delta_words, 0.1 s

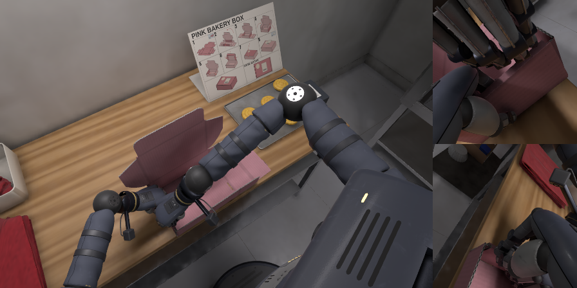R -133 831 245, -3 100 8, -86 2 -51, 0, tips 13 41 124, 21 48 125, 4 52 124, -13 51 122, -27 53 109. L -186 900 308, 8 100 6, -88 10 -47, 3, tips 15 -36 124, 22 -55 125, 5 -54 124, -13 -53 121, -26 -52 109. Base. Camera 1728, 0 84 54, 100 0 0

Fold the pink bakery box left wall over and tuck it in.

R left 1 down 9 open 1t501504499i501501500m500500500r500500500l500500500 L down 1 tipaway 0 close 3t500473488i498518491m500505497r500503499l500500501 B500500500
